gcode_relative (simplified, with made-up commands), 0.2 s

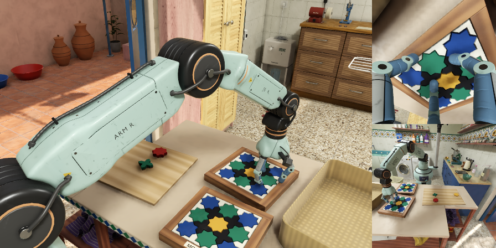R 567 -292 45, 1 0 -100, -9 100 0, 60, tips 0 -38 147, 32 19 147, -33 19 147. Base. Camera -229 -378 641, 80 37 -48, 42 -91 0

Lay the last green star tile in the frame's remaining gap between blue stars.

G91 G1 X-0.9 Y2.3 Z19.1 A0.0 B0.0 C0.0 S105.8
M100 (thumb) 0.0 -22.3 0.1
M100 (index) 19.6 11.3 0.0
M100 (middle) -19.1 11.3 0.0
